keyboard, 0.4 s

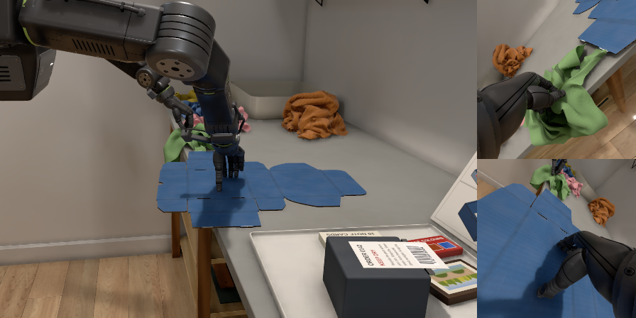R -26 377 1089, 1 100 3, 15 -3 99, 81, tips 13 -9 103, 18 89 104, 3 90 105, -11 90 102, -24 88 86. L -167 358 1476, -2 100 0, -99 -2 -10, 0, tips 29 -53 98, 18 -56 106, 4 -42 104, -11 -44 103, -23 -46 92. Base. Camera 390, 1 28 96, 100 -3 0

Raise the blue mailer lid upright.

R> w1 x10 L> d18 r5 s12
